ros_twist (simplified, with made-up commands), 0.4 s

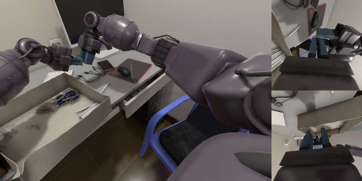R 843 -242 165, -8 52 -85, -99 -15 1, 26. L 836 -205 180, 11 -84 -53, 9 -52 85, 8. Camera 298 -57 443, 55 -51 -67, -68 -73 0

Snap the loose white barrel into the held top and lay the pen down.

right_twist: {linear: {x: -0.018, y: -0.043, z: -0.037}, angular: {x: -0.23, y: -0.06, z: 0.20}}
right_gripper: {position: 0.026}
left_twist: {linear: {x: -0.015, y: 0.110, z: 0.082}, angular: {x: 0.00, y: 0.00, z: 0.00}}
left_gripper: {position: 0.000}
